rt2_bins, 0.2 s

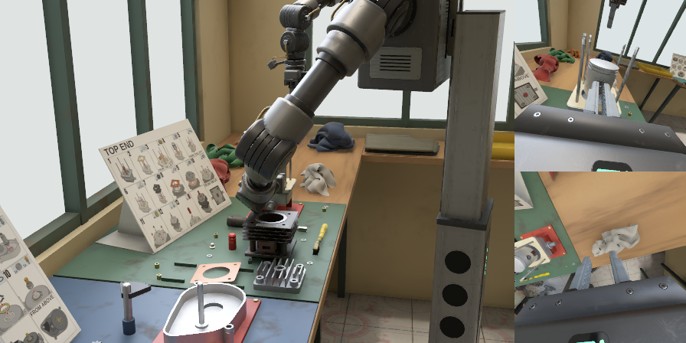R 477 -293 1085, -1 1 -100, 14 -99 -2, 34. L 414 46 950, 21 -98 -2, -98 -21 0, 7. Base. Camera -261 1545 1435, 41 -87 -28, -90 -43 -1

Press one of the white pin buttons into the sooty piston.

0 110 156 123 133 130 102 208 126 142 142 137 130 128 235 128 128 128
